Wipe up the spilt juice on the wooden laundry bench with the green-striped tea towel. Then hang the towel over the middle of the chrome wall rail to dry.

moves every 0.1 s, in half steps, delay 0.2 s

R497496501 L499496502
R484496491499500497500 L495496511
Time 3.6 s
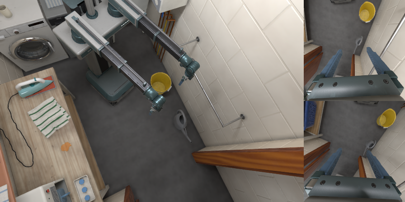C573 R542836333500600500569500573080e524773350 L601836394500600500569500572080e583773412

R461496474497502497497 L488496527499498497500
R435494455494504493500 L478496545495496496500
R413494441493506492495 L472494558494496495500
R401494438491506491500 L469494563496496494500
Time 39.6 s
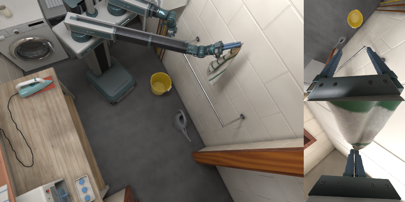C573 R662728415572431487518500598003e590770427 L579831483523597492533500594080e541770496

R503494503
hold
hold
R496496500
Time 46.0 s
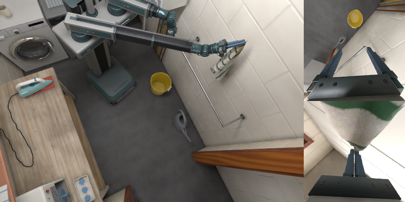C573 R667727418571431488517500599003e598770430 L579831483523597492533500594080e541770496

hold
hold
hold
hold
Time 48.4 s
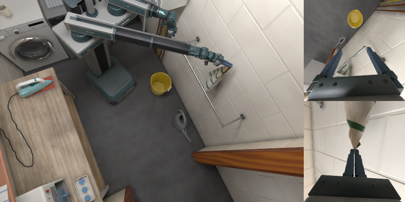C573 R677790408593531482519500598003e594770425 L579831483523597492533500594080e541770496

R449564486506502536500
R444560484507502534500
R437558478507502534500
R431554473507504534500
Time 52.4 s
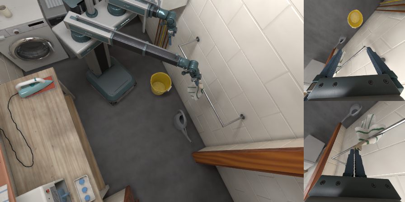C573 R626826384544588484533500594003e575770402 L579831483523597492533500594080e541770496

hold
hold
hold
hold
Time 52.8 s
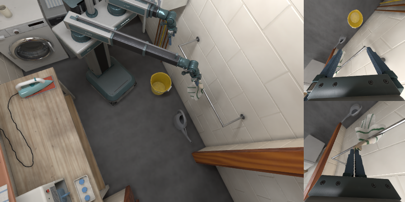C573 R626826384544588484533500594003e575770402 L579831483523597492533500594080e541770496

hold
hold
hold
hold
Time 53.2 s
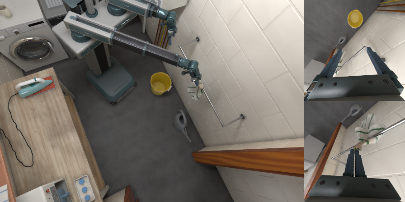C573 R626826384544588484533500594003e575770402 L579831483523597492533500594080e541770496

hold
R496496500
R496500500 L497502501
R496508500e499512497 L497508501e500512500
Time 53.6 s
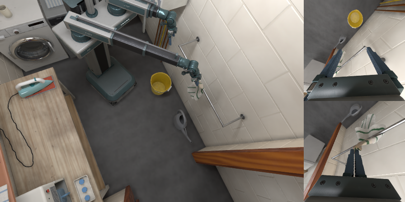C573 R626826384544588484533500594003e575770402 L579831483523597492533500594080e541770496

R496516500e499520497 L497518501e501520498
R498524499e499528497 L498526499e501528498
R498530499e501536498 L498532499e501536498
R497538501e501538498 L496538500e501538498
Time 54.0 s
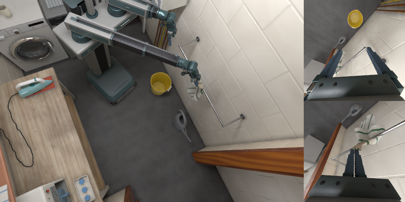C573 R626829384544588484533500594003e575772402 L579834483523597492533500594080e541772496

R496544500e503542499 L496546500e503542499
R497550501e506544496 L497552501e505544498
R497550501e506544496 L497552501e505544498
R497550501e503544497 L497552501e503544499
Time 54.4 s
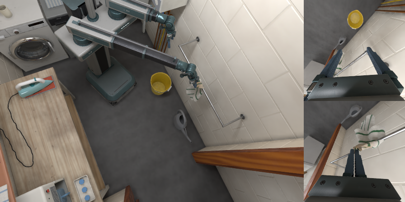C573 R626838384543589485533500594003e575781402 L579844483522597492533500594080e541781496

R496548500e501542498 L496552500e503542499
R496546500e501542498 L496550500e501542498
R498550499e502542496 L497554501e503542499
R498550499e503542497 L498552499e503542497
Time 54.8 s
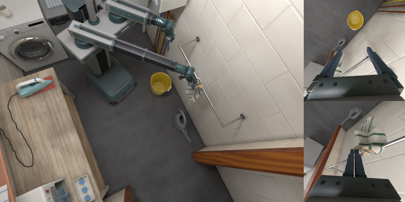C573 R626849384542589485533500594003e576791402 L579854483522597492533500594080e542791496

R497548501e501542498 L498552499e503542499
R496548500e500542500 L497552501e501542498
R497548501e501542498 L497552501e503542499
R497550501e502544496 L496554500e503544499
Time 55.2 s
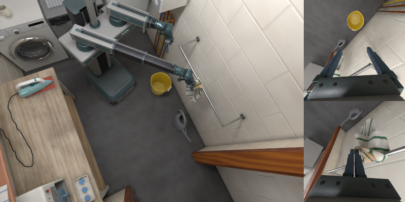C573 R626859384542589485533500594003e576801402 L579864483522597492533500594080e542801496

R497546501e501544498 L496550500e501544498
R498546499e499542497 L498550499e501542498
R497548501e501542498 L498550499e503542499
R497548501e501544498 L497552501e503544499
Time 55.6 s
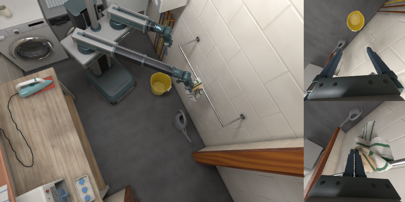C573 R626869384543589485533500594003e576811402 L579874483522597492533500594080e542811496

R496548500e501544498 L497552501e503544499
R496550498e502544496 L497554501e503544499
R498548499e502544496 L498552499e503544499
R498546499e501544498 L498550499e501544498
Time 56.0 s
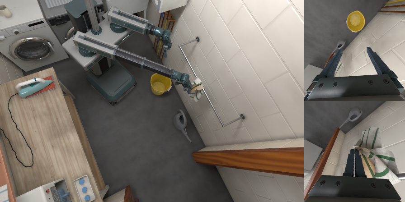C573 R626879384542589485533500594003e576821402 L579884483522597492533500594080e542821496

R497548501e500544500 L497552501e500544500
R497548501e501544498 L497552501e500544500
R497548501e501544498 L497552501e503544499
R497548501e501542498 L498552499e501542498
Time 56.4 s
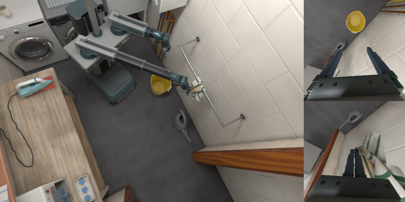C573 R626889384542589485533500594003e576831402 L579894483522597492533500594080e542831496

R497546501e501542498 L498550499e501542498
R498548499e501544498 L497552501e501544498
R498546499e499542497 L496548500e500542500
R497540501e496544500 L497544501e497544501
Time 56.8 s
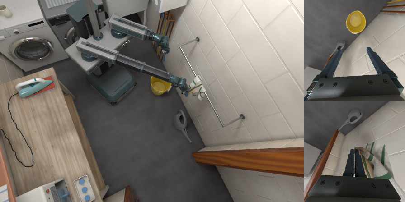C573 R626899384543589485533500594003e576841402 L579904483522597492533500594080e542841496

R497532501e493540501 L498534499e497540501
R497520501e496528500 L498524499e498528499
R498510499e498516499 L497512501e500516500
Re499506497
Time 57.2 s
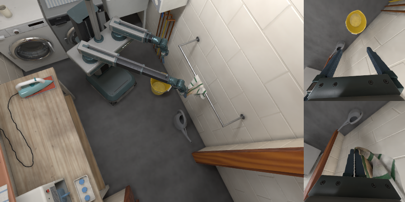C573 R626907384544588484533500594003e575851402 L579913483523597492533500594080e541851496

hold
R496496500 L498496499
L498498499
hold
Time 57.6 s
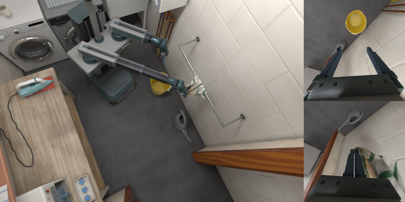C573 R626908384544588484533500594003e575853402 L579914483523597492533500594080e541853496

hold
hold
hold
hold
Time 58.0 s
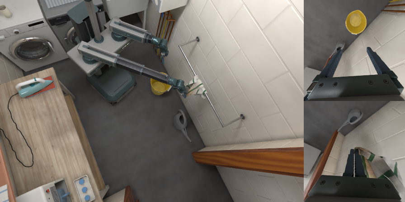C573 R626909384544588484533500594003e575853402 L579914483523597492533500594080e541853496

hold
hold
hold
hold
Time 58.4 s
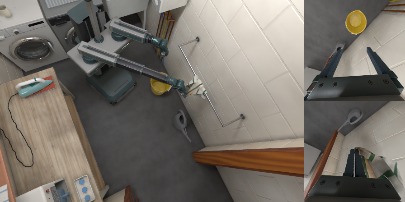C573 R626909384544588484533500594003e575853402 L579914483523597492533500594080e541853496

R497496501500500500540
R498496499500500500540
R500496500500500500540
R497496501501500498538
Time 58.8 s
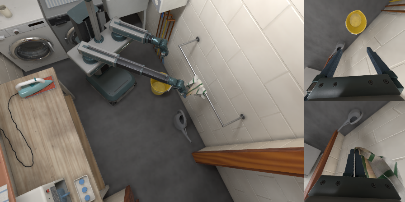C573 R626909384544588484533500594003e575853402 L579914483523597492533500594080e541853496

R497496501
hold
hold
hold
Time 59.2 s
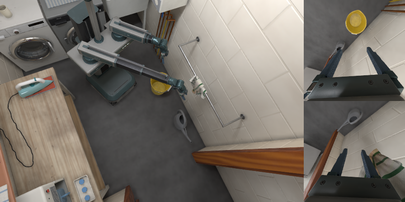C573 R626908384544588485533500594045e575853402 L579914483523597492533500594080e541853496

R487496499498500499508
R467494496
R446492493500502496505
R429490492499504493500
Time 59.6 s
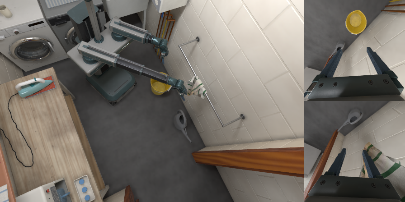C573 R624908384544588484533500594053e574853402 L579914483523597492533500594080e541853496

R418490492498506495505
R416490493498506495500
R420490493498504495505
R424490494498504495500
